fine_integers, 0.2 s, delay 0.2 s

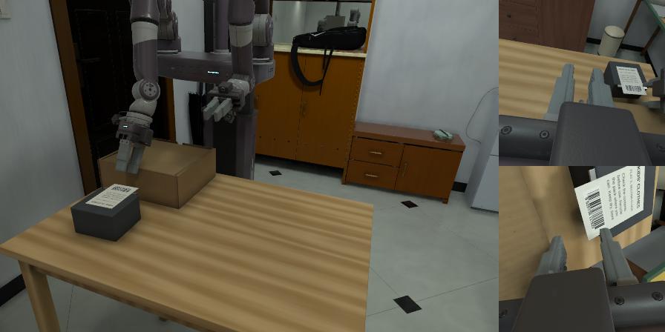R 553 9 116, 49 0 -87, 87 2 49, 42. L 432 211 267, 97 1 -25, 0 -100 -1, 20. Base. Camera 1223 620 510, -86 -32 -41, -37 93 4
55290,863,11566,19147,19447,5076,4186,43156,21135,26666,-24783,-3,-19196,2024,0,0,0

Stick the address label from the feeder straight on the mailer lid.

57006,1700,11570,18700,20031,5281,4483,43147,21121,26675,-24780,-2,-19197,2024,2,-3,-1
